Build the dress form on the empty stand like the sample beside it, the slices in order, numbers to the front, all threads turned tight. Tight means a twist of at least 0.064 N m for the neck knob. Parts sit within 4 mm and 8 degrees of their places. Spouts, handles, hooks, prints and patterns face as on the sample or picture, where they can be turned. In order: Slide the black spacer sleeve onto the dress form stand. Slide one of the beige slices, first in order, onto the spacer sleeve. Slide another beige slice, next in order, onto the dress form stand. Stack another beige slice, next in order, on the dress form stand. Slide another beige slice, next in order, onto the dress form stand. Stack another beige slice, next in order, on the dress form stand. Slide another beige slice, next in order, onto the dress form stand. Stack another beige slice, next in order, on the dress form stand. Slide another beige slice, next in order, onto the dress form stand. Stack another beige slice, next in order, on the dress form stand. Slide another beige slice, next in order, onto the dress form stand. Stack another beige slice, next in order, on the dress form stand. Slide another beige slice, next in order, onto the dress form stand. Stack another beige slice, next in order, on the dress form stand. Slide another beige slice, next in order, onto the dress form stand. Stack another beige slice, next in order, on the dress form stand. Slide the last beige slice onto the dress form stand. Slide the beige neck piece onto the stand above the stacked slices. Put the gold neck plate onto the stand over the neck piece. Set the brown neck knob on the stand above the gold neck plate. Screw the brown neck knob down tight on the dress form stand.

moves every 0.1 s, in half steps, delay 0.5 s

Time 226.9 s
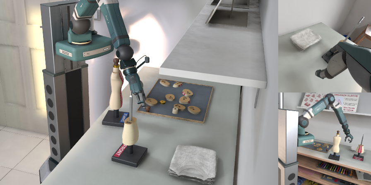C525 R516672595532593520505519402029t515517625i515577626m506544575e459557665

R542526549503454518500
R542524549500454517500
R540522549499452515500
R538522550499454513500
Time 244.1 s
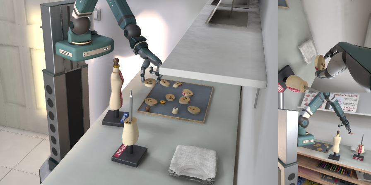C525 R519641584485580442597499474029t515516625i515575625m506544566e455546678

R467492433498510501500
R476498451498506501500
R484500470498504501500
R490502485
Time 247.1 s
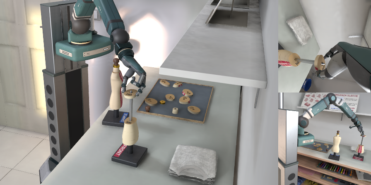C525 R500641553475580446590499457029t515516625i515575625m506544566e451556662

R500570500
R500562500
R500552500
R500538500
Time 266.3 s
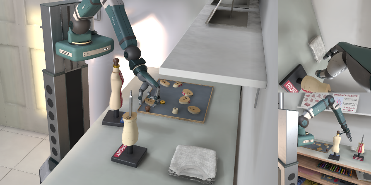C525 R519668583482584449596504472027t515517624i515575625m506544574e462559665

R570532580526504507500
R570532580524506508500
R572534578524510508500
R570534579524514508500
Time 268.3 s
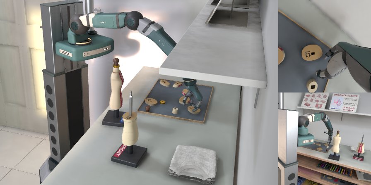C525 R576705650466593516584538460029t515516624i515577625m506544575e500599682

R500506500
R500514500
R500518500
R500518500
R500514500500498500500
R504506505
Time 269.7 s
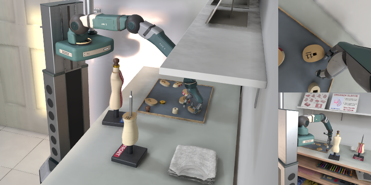C525 R579710652465593515585538462029t515516624i515577625m506544575e501607683

R509498518
R503486509
R501474502499498498500t500494500i500506500
R498478501t500482500i500518500
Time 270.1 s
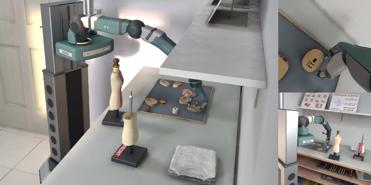C525 R586710659465593514586538466029t515516624i515577625m506544575e503613687

R497488503497494497500t500480500i500520500
R498496507495488493500
R497496510492484490500
R494498513488480485500
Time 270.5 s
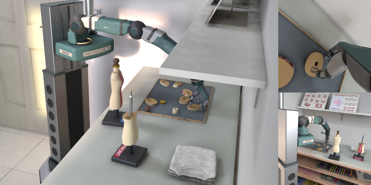C525 R587708662465593513587538468029t515516624i515577625m506544575e504610688

R493498515483476478500
R494498517482478475500
R492498518481480473500
R492500518484484474500
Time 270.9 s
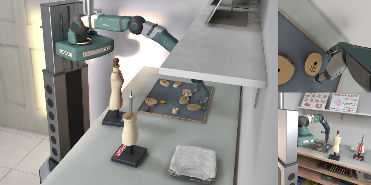C525 R587705662467594509589534472058t515497625i515597625m506544575e504606689

R494500517488488479500
R496500512492492484500
R496500508494496489500
R498500505
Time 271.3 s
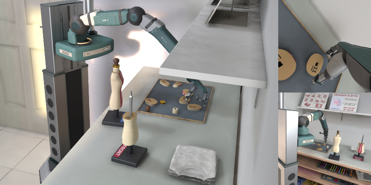C525 R587705665481598494597518483061t515495624i515598625m506544575e502594691

hold
R500500500500500500500
hold
Rt500506500i500493500
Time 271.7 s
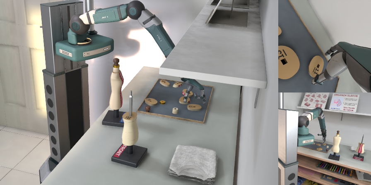C525 R586705668499598483600500492061t515495624i515598625m506544575e501587693

R503500497503502503500t500512500i500487500
R505500492505504509500t500512500i500488500
R508500488508506516500t500511500i500488500
R510500486512510521500t500511500i500495500
R512500485515514524500t500504500i500495500
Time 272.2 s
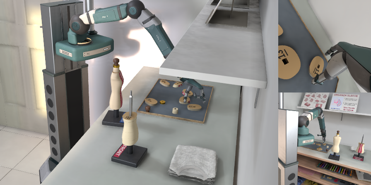C525 R586705668500598482600499493060t515496624i515598625m506544575e501587694

R511500483519518527500t500503500i500496500
R509498484518522525500t500502500
R509500484517522522500t500503500
R506500487513520517500i500496500m500500498
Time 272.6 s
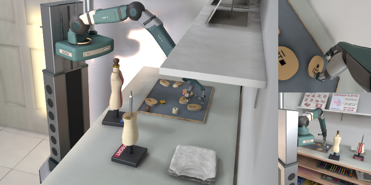C525 R587705667491599487599508489038t515510624i515582625m506544575e501589693

R505500490509518514500t500499500i500499500m500500499
R503500490507514508500t500501500
R503502490503508503500m500500501
Rt500501500i500501500
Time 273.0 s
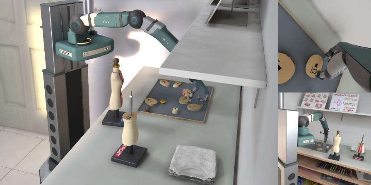C525 R588705664472596502593528478031t515515625i515578625m506544575e503599691

R503504497500502500500
R501514497
R499522498
R500520500
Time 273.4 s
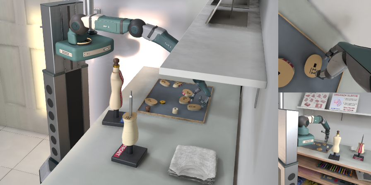C525 R589705662465593512587537469029t515516625i515576625m506544574e504611689

R500512500
R497506503
R496504508500498500500
R498500511
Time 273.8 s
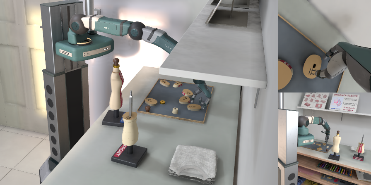C525 R589708662465593513587538468029t515516625i515577625m506544574e504616689

R499500515500498500500
R499500515500498500500
R499498513500498500500
R500486506
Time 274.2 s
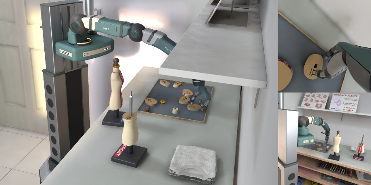C525 R589710662465593513587538469029t515516625i515577625m506544574e504616689

R500476500t500494500i500506500
R499478496502506499500t500488500i500512500
R495488498503516497500
R493496498505528492500
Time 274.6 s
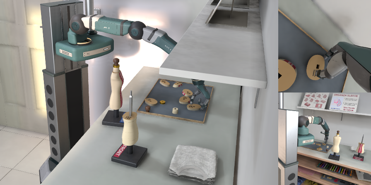C525 R589710665465593512588537470029t515516625i515577625m506544574e504614690

R491498499508540488500
R489500500509546484500
R487500499510548481500
R485502499511548477500
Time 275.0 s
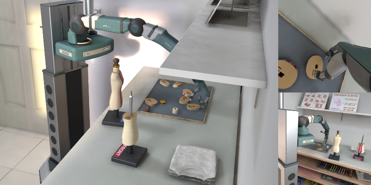C525 R589706665466593514587537467041t515509625i515586626m506544574e504610690

R485502501510546471500
R484504502509542467500
R482504503508538463500
R481504505507532457500
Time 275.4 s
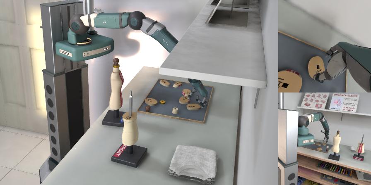C525 R587706666484594529575531442047t515504624i515589625m506544574e502598689

R481504507506528453500
R481506507504522454500
R483508506503518456500
R485508506502512465500
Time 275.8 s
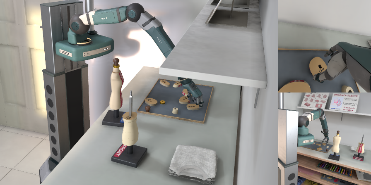C525 R585706666513593536561521424047t515504624i515589625m506544574e501591689

R489504504500506477500
hold
R498502501
hold
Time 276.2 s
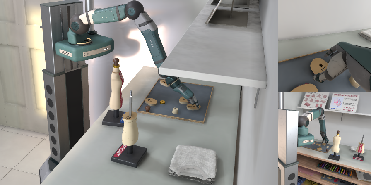C525 R583707667549581533549506413047t515504624i515589625m506544574e500588689

hold
R509502501502502495500
R515504501505504490500
R513512501505504490500
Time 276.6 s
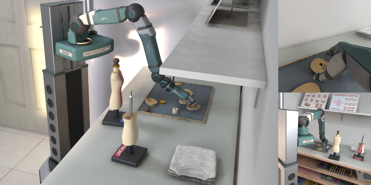C525 R581707668561573531546499411047t515504624i515589625m506544574e500591689

R507518502504504492500
R502520499502502495500
R502518499t500504500i500495500
R500510500
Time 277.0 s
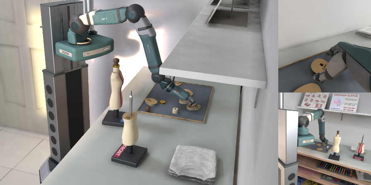C525 R582708668563571531545499411047t515504624i515589625m506544574e501592689

Rt500504500i500495500
Rt500504500i500495500
R499500498t500504500i500495500
Ri500495500
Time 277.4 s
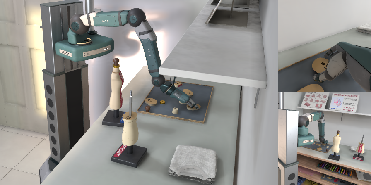C525 R584711668567567531543499410047t515504624i515589625m506544574e502597689

Rt500502500i500497500m500500499
Rt500503500m500500497
R500500500499500503500t500504500i500496500
R503498501495494510500m500500497
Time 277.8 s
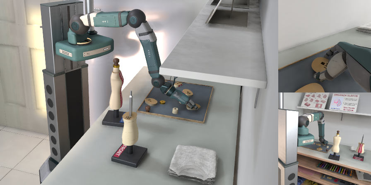C525 R584712668567567531543499410039t515509624i515582625m506544574e502598689

R504496500490488519500m500500497
R504496500483482528500
R506496500478474534500
R509496501475468537500
R510496503473462538500
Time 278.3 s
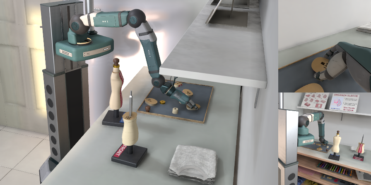C525 R584712668566568531544499410038t515509624i515582626m506544572e502598689

R508496504470458535500
R506496504468454529500
R506496504469454524500
R506498504467452521500
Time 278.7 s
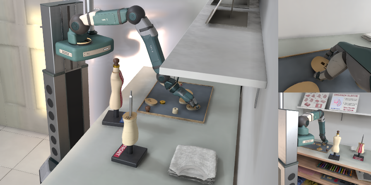C525 R584712668545584529557498418038t515509625i515582626m506544569e501594689

R504498505466450517500
R503498507467450514500
R503498507466450511500
R501500508464450507500
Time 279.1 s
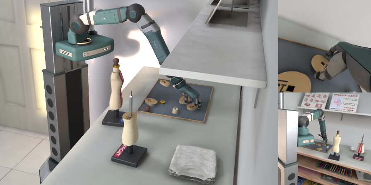C525 R585712668513598516583498444038t515509625i515581626m506544569e501591691

R498502507463452503500
R498502507461452499500
R496502508461454498500
R496502508459456494500
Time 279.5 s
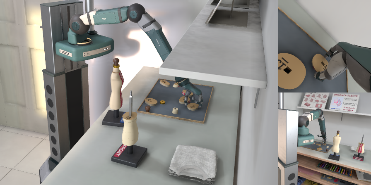C525 R585711669500600493598498478038t515509625i515581626m506544569e502592693

R494504507455458489500
R493506505454462485500
R493506505460468485500
R495504504464476484500
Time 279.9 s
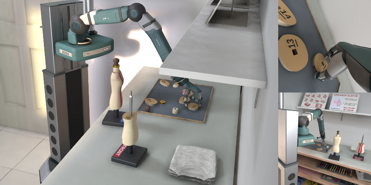C525 R585712669507594465599498514038t515509625i515581626m506544569e502591695

R494504502471482485500
R494504502476486488500t499503500m500500499
R498502501486492492500t500501500i500499500
Rt500499500i500501500m500500501
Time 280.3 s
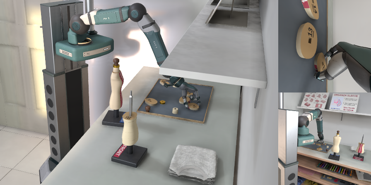C525 R585712670525579444592498540038t515509625i515581626m506544569e503592696

Rt500497500i500504500m500500501
Rt500495500i500505500
Rt500494500i500507500m500500502
Rt500498500m500500503
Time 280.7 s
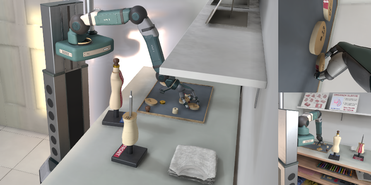C525 R584712670540564434586499551038t515509625i515581626m506544569e504595697

Rm500500504
R500498500
R500486500
R500476500m500500501
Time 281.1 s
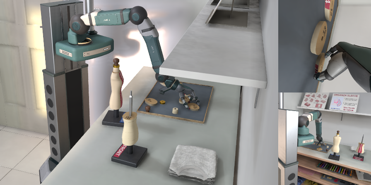C525 R584712670541563434586499551044t515506625i515585626m506544569e504596697

R500480500505502502500t500504500i500497500m500500499
R501490497511506507500t500499500i500501500m500500501
R503494497519510510500t500504500i500497500m500500499
R505492496526516514500t500499500i500501500m500500501
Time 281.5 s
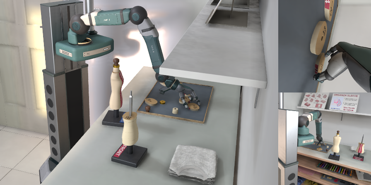C525 R584711670541563434586499551047t515505625i515589626m506544574e504595697

R505492496531520514500t500499500
R503492497531522514500i500501500
R504492499523518511500
R502496499515512507500
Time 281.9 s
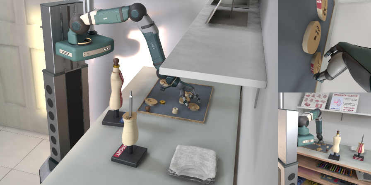C525 R584708670537568436587499549045t515506625i515589626m506544574e503592697

R501498497508506504500
hold
hold
hold
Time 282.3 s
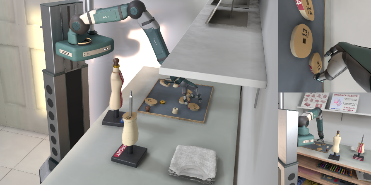C525 R585707669521583448594499535046t515505625i515589626m506544574e502588696

R500502500504504500500
R501506497509508501500
R500510496511512502500
R501510497514514503500
R501510497512510504500
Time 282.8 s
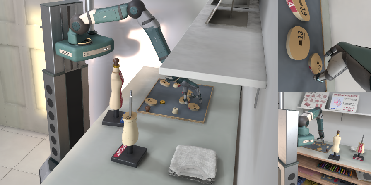C525 R585707669517586452595499531046t515505625i515589626m506544574e502587696

R502510499505506502500
R500510500
R498510501t500504500i500496500
R500508500
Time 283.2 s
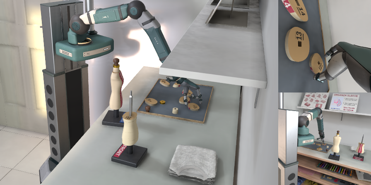C525 R585708669514589456596498526046t515505625i515589626m506544574e502588695

Ri500496500
R500500500t500503500i500496500
Rt500503500i500496500
Rt500503500i500496500
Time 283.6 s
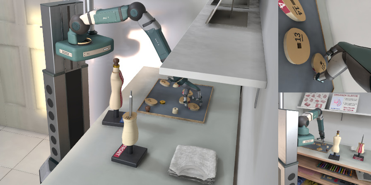C525 R585711669510591460598499521046t515505625i515589626m506544574e502590695

Rt500499500i501500500
Rt500503500i500497500m500500499
Rm500500497
R498500501493494498500i500496500
R497502503483484496500t500504500m500500497
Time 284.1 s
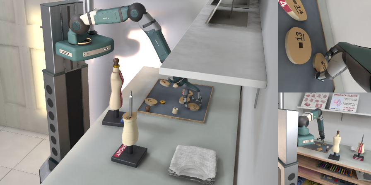C525 R585712669510591460598499521038t515510625i515583626m506544574e503591695

R495502504473476491500m500500497
R495504504465470487500i500496500m500500497
R495506504460470485500t501504500
R495506504461474482500
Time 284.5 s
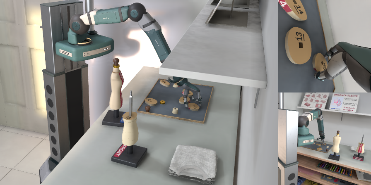C525 R585712669510591460598499522037t515510625i515582626m506544572e503591695

R495504504470482483500
R496504501481488490500
R500498500495498498500
R500496500508504504500
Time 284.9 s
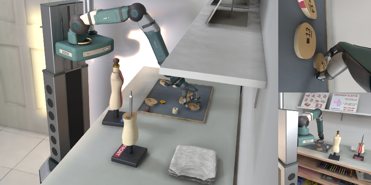C525 R584712669523582447593498537037t515510625i515581626m506544569e503592696

R501492497516510509500
R503490497521512511500
R503492497519512510500
R502494499513508506500
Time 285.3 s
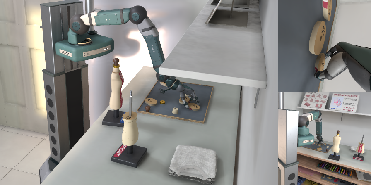C525 R584712669539565434586499550037t516510625i515581626m506544568e504595696

R500486500
R500478500503502501500
R500478500
R500480500
